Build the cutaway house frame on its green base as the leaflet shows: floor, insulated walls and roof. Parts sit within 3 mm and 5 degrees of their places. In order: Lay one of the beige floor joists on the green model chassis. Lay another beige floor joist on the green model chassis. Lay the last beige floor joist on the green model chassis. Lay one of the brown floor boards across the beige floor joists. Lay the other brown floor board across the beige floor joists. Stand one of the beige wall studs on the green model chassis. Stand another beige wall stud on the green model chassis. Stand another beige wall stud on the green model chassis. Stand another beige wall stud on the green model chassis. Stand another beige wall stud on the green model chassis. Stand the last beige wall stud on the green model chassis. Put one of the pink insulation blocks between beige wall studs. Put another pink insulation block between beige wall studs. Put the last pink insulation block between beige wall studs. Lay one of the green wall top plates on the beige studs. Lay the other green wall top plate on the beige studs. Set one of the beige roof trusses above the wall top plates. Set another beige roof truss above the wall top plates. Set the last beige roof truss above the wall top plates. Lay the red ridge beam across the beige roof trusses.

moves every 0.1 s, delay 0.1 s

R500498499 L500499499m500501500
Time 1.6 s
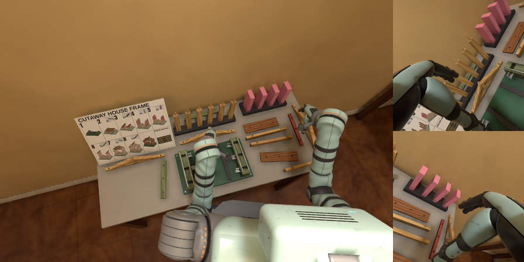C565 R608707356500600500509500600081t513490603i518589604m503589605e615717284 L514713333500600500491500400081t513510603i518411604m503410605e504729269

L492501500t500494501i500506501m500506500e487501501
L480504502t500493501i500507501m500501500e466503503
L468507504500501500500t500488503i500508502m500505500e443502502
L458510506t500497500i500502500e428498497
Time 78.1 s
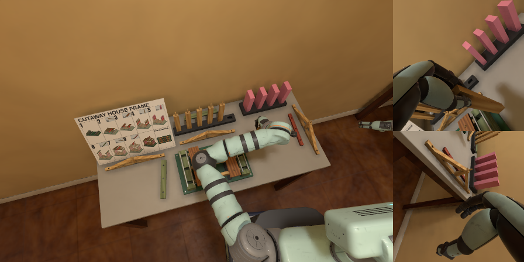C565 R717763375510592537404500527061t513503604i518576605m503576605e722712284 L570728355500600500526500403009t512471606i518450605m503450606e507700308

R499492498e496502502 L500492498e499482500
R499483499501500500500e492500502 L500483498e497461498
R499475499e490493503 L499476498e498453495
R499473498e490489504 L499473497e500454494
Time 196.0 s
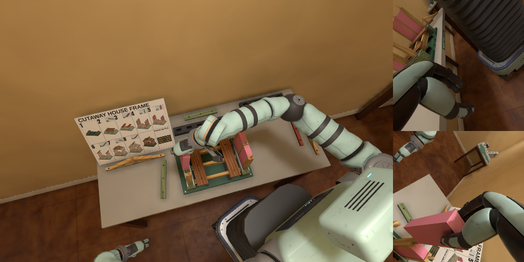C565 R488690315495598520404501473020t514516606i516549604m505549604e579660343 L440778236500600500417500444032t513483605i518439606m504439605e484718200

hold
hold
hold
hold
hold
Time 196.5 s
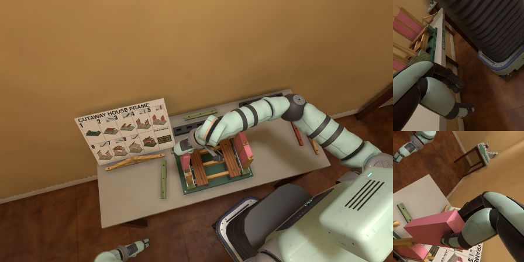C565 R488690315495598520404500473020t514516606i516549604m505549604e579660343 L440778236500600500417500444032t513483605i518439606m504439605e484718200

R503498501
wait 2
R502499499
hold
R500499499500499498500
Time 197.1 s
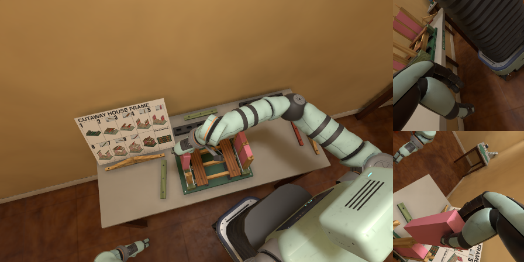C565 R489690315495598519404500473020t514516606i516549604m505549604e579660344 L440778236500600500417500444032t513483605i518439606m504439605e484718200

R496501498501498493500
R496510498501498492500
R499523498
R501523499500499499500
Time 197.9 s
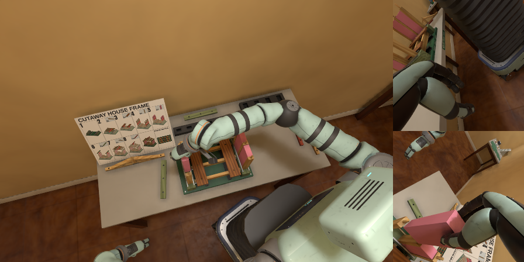C565 R487699315503598520405509470020t514516606i516549604m505549604e576664340 L440778236500600500417500444032t513483605i518439606m504439605e484718200

hold
hold
R501502500
R501506500
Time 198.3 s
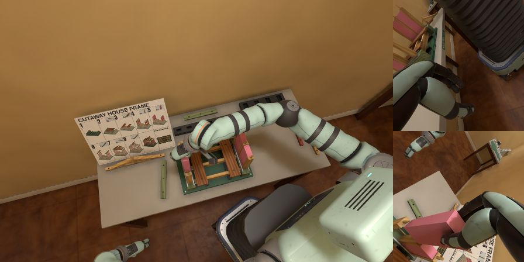C565 R487699315503598520405509470020t514516606i516549604m505549604e575664340 L440778236500600500417500444032t513483605i518439606m504439605e484718200

R502510500
R502515500
R502526500
R502536500
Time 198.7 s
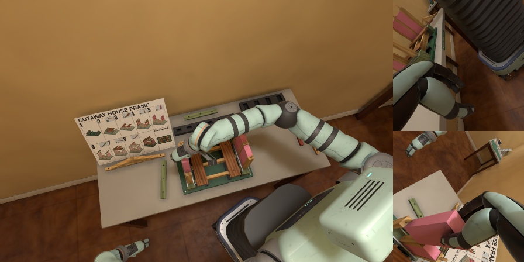C565 R487706315503598520405509470020t514516606i516549604m505549604e576669340 L440778236500600500417500444032t513483605i518439606m504439605e484718200

R502544500
R502549499
R502549499
R502544500
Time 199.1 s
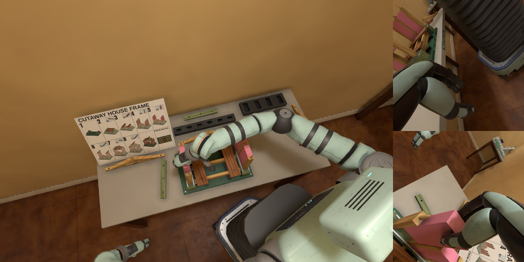C565 R487727315504598520405510471020t514516606i516549604m505549604e576682339 L440778236500600500417500444032t513483605i518439606m504439605e484718200

R502534499
R502522499
R502510499
R502501500
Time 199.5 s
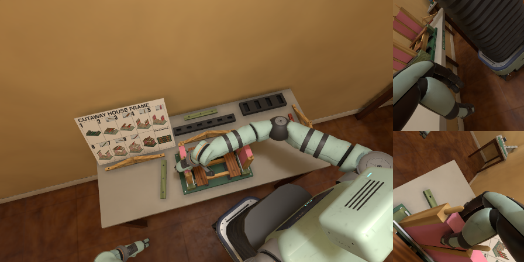C565 R487740315504598520405510470020t514516606i516549604m505549604e577688337 L440778236500600500417500444032t513483605i518439606m504439605e484718200

hold
hold
R501499500t500506500i501502501m499502501
R501500500t501500500i500499500m500499500
R502499499t500499500i500501500m500501500
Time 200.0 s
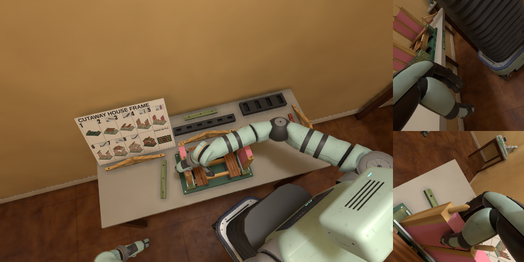C565 R487741315503598520405509470022t514516606i517551605m504550604e577689337 L440778236500600500417500444032t513483605i518439606m504439605e484718200

R502498499t500498499i499500499m501501499
Rt500498500i500502500m500502500
Rt500497500i500503500m500503500
Rt499495499i500510501m500510501
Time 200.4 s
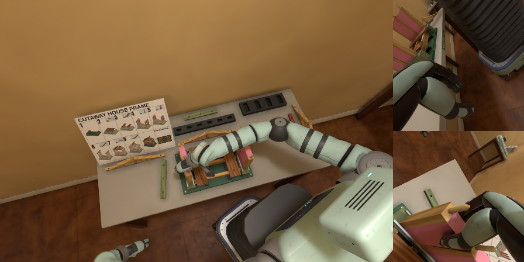C565 R487741315503598520405509470025t514514606i516552604m505551604e577689337 L440778236500600500417500444032t513483605i518439606m504439605e484718200

R502495500i501513501m499513501
R502483500t499499499m499512501e498488502
R502470500t499501499i501506500
R505459502t499502500
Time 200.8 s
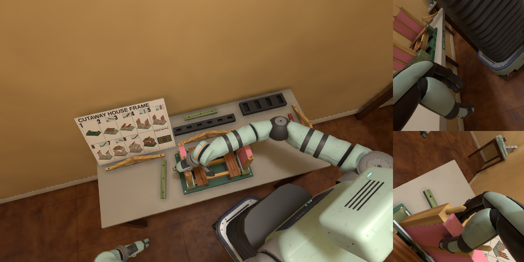C565 R487737315503598520405509471042t514510605i517564605m504564605e577684339 L440778236500600500417500444032t513483605i518439606m504439605e484718200

R511456506i500502500
R526470515i500501500
R541486525t500501500
R547493530
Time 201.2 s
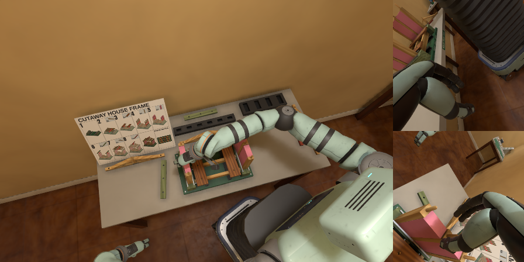C565 R495722320503598521405509470042t513512605i517566605m504566605e586678350 L439778236501600500417500444032t513483605i518439606m504439605e484718200

R548495530
R548496529499500499500
R547496529499499499500
R547497529498498499500
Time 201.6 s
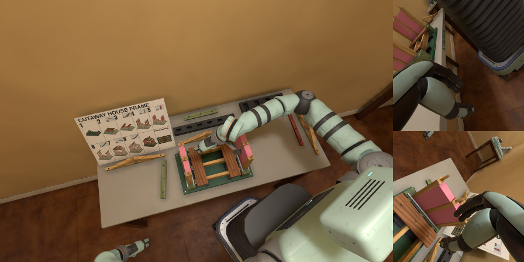C565 R515720333502598520405508470041t513512605i517566605m504566605e606678363 L440778236500600500417500444032t513483605i518439606m504439605e484718200

R548498530498498499500
R548498530498498499500
R548498530498497499500
R548499530497496499500
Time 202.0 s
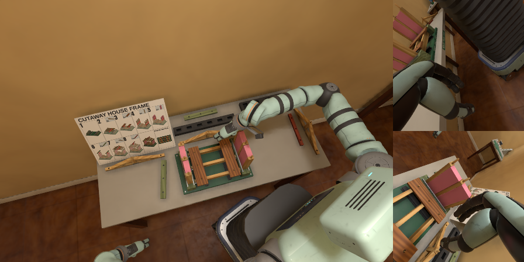C565 R535719347501598518406507467041t513512605i517566605m504566605e629677368 L440778236500600500417500444032t513483605i518439606m504439605e484718200

R547500530497496499500
R547502530497497499500
R548504530497496499500
R547506530497496499500
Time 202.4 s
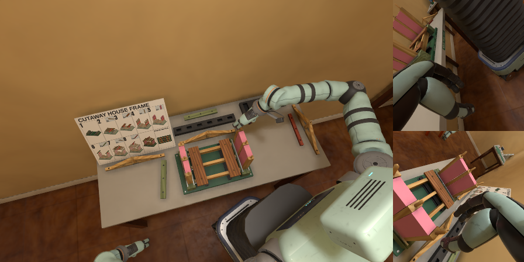C565 R555720360501599514408506461041t513512605i517566605m504566605e651677367 L440778236500600500417500444032t513483605i518439606m504439605e484718201

R547508530497496499500
R547510530497497499500
R546511529498497500500
R546511529498496500500
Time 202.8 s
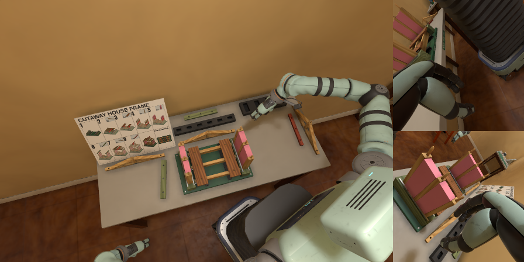C565 R573723372501599510410505456041t513512605i517566605m504566605e663676363 L440778236500600500417500444032t513483605i518439606m504439605e484718201

R546510529497496499500
R546510529497496499500
R546511529498496499500
R545513529498497499500
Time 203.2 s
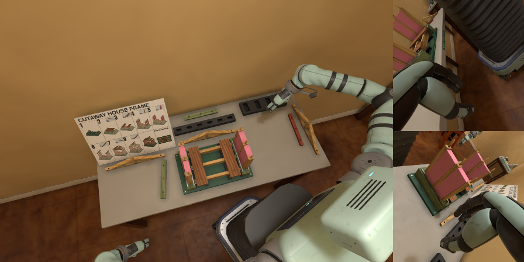C565 R593728385500600506413503450041t513512605i517566605m504566605e673676359 L440778236500600500417500444032t513483605i518439606m504439605e484718201

R544514528498497500500
R543517527497496500500
R540520525497496499500
R527525516499497499500
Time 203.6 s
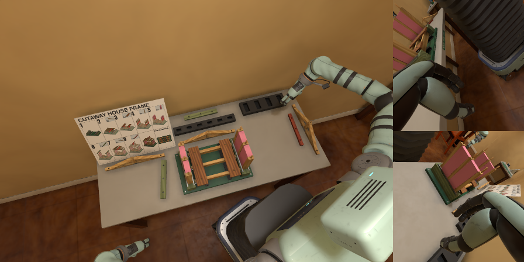C565 R614736400499600501417499445041t513512605i517566605m504566605e674681358 L440778236500600500417500444032t513483605i518439606m504439605e484718201

R512526507500498499500
R504516502
R501504499500499499500
hold
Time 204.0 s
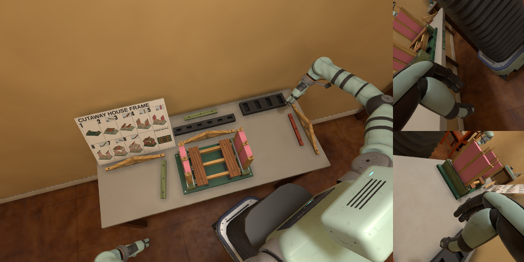C565 R620745403499600500418499442041t513512605i517566605m504566605e672685358 L440778236500600500417500444032t513483605i518439606m504439605e484718201

hold
hold
hold
R500499499
hold
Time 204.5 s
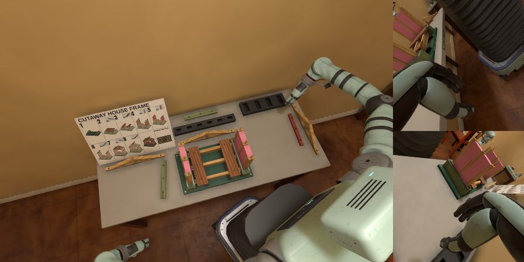C565 R620745403500600500419500442041t513512605i517566605m504566605e672685358 L440778236500600500417500444032t513483605i518439606m504439605e484718201

R500499499
hold
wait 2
B500500493
B499500480
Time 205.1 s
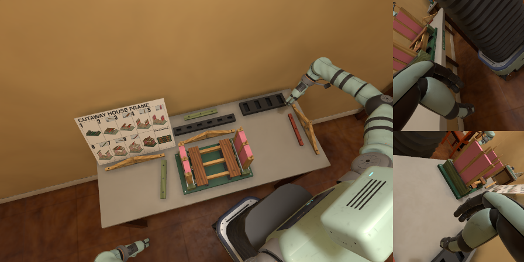C565 R621745403500600500418500443041t513512605i517566605m504566605e673685358 L440778237500600500417500444032t513483605i518439606m504439605e484718202

B499500466
B498500454
B498500444
B498500436
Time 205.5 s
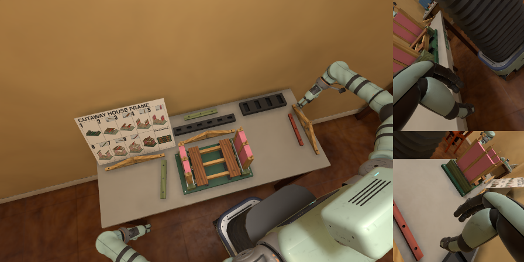C565 R642745397500600500411500454041t513512605i517566605m504566605e687685345 L440778258500600500410500456032t513483605i518439606m504439605e479718216

B497500431
B497500428
B498500429
B498500433
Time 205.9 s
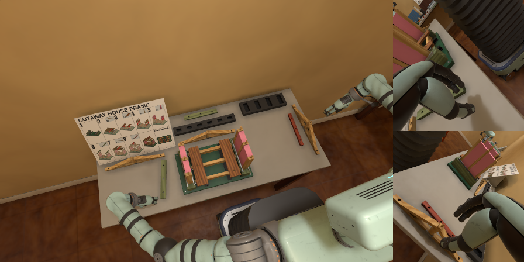C565 R670746385500600500404500472041t513512605i517566605m504566605e702685328 L445778286500600500403500474032t513483605i518439606m504439605e475718235

R500499500 B498500440
B498500450
B498500461
B499500474
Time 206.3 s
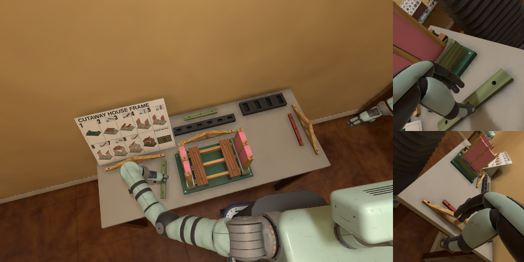C565 R694746368500600500400500490041t513512605i517566605m504566605e717685303 L455778312500600500400500492032t513483605i518439606m504439605e476718260

B500500488
hold
hold
hold
